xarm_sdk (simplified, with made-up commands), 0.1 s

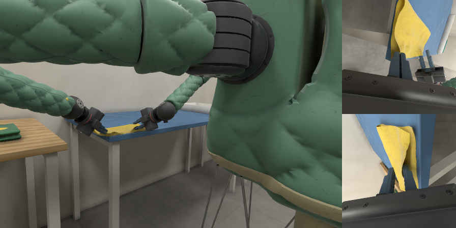R 687 6 829, 86 20 -46, -47 0 -88, 19. L 678 190 826, 30 -75 -58, 0 -61 79, 2. Base. Camera -145 581 1040, 70 -70 -14, -70 -71 4
right.set_servo_cartesian([687.0, 6.3, 829.3, -117.6, 5.3, -79.7])
right.set_gripper_position(149)
left.set_servo_cartesian([678.2, 190.3, 825.7, 126.5, -10.9, 13.9])
left.set_gripper_position(13)
base.move(0.0, 0.0, 0.0)

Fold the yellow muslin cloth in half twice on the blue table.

right.set_servo_cartesian([686.4, -9.5, 829.0, -117.5, 5.3, -79.8])
left.set_servo_cartesian([678.0, 190.6, 825.5, 126.5, -10.9, 13.9])
left.set_gripper_position(2)
base.move(0.1, 0.0, 0.0)
